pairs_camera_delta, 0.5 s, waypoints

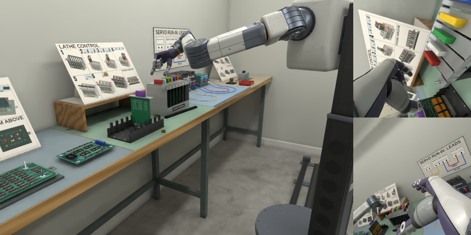R 505 -487 1499, -78 40 -48, -63 -50 60, 96, tips 15 -12 123, 21 106 124, 4 106 125, -13 107 122, -28 104 102. L -91 -223 1274, -34 89 -31, 84 14 -52, 43, tips 15 -7 124, 15 -86 125, 6 -43 74, -10 -41 66, -22 -39 59. Base. Camera 1216, -1 -96 -29

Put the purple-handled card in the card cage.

R: position x=+0 y=+0 z=+0 thumb thumb_x=+0 thumb_y=+0 thumb_z=+0 | L: position x=-64 y=+60 z=-152 rotation rx=+0.4 ry=+0.0 rz=-0.3 grip=+1 thumb thumb_x=+1 thumb_y=+0 thumb_z=+0 index index_x=-1 index_y=+0 index_z=+0 middle middle_x=+0 middle_y=+0 middle_z=+0 ring ring_x=+0 ring_y=+0 ring_z=+0 little little_x=+0 little_y=+0 little_z=+0 | base forward=+0 left=+0 turn_left=+0.0
